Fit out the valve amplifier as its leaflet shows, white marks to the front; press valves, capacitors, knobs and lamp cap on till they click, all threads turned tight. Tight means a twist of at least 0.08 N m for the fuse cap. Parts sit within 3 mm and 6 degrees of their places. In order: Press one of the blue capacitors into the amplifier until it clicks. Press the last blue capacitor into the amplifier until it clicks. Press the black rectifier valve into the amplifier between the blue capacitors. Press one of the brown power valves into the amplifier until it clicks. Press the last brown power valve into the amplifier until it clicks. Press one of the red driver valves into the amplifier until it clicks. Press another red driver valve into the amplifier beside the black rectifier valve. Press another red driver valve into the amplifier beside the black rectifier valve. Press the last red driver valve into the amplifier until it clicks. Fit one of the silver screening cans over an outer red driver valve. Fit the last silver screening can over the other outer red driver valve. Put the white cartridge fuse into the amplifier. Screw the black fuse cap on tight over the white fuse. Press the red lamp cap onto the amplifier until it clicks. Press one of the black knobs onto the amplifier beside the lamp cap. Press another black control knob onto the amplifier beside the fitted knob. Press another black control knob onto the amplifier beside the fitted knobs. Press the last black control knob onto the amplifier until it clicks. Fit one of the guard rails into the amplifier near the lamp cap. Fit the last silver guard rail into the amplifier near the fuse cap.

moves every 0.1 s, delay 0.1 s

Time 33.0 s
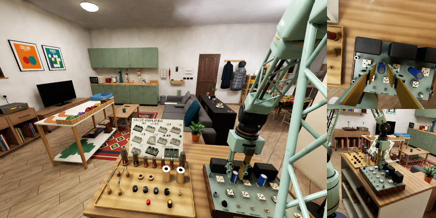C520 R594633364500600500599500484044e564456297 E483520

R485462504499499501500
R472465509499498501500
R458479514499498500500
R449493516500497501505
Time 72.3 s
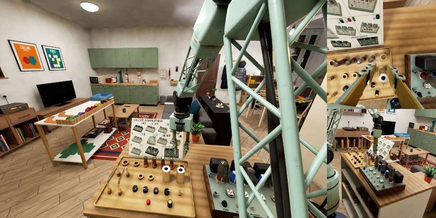C520 R521627399502600499593498463043e534462315 E483520

R472523515502503503500
R483518509
R493513504
R498507501501500502500
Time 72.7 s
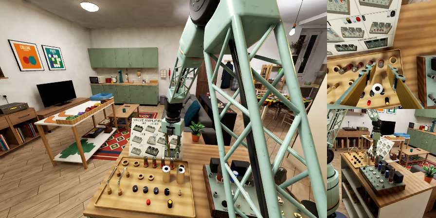C520 R513635403501600499592499461043e529466323 E483520

hold
hold
hold
R500504500
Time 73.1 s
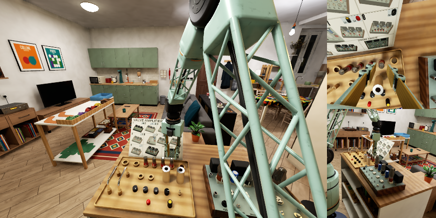C520 R513636403500600500592500460043e530466323 E483520

R500508500
R500514500
R500519500
R500522500
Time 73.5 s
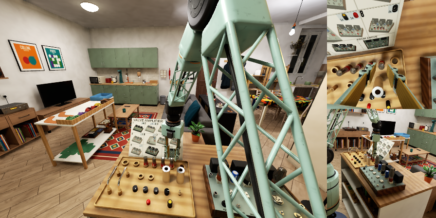C520 R513640403500600500592500460043e529467326 E483520

R500522500
R500516500
R500510500
R500504500
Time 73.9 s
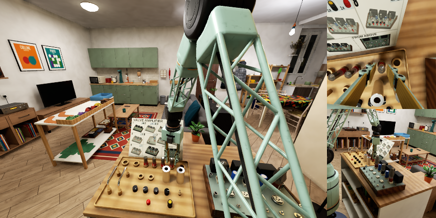C520 R513648403500600500592500460043e528470332 E483520

hold
hold
R500500500500500500460
R500500500500500500460
R500500500500500500460
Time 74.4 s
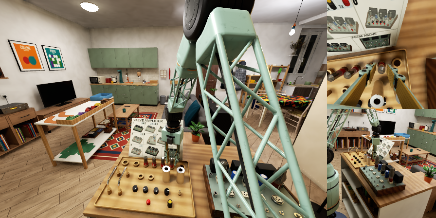C520 R513649403500600500592500460043e528471333 E483520

hold
R500500500500500500468
hold
hold
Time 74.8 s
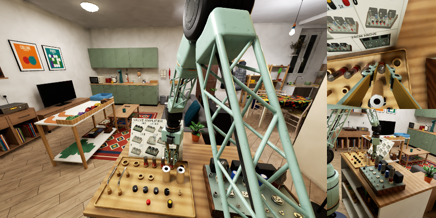C520 R513649403500600500592500460025e528471333 E483520

hold
R500495500
R500488500
R501476499
R502467498
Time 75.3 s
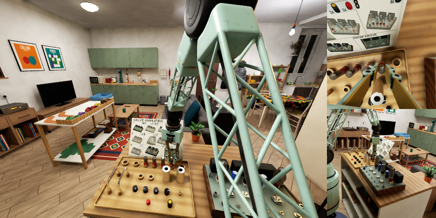C520 R513644403500600500592501460025e529469328 E483520

R506457491
R512455483
R521461471499499500500
R528471463499497499500
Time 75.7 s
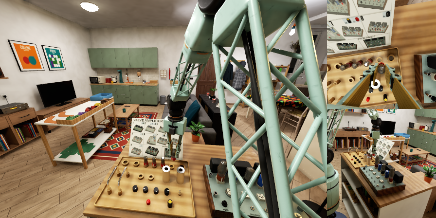C520 R518626396499600501592501461025e534460311 E483520

R532484458499497499500
R535493456498497499500
R537500456
R538501456497497498500
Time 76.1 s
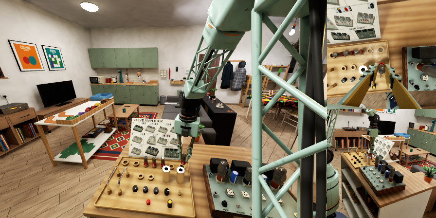C520 R530622380498600502594502465025e539455297 E483520

R540501458498497498500
R542502460498497498500
R545502462498498498500
R547502465498498497500
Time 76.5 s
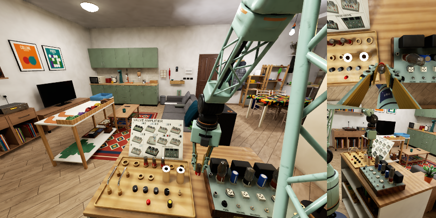C520 R550622361497600502595503469025e546451279 E483520

R548502469498497497500
R548502473
R549502476498498496500
R550502480498497496500
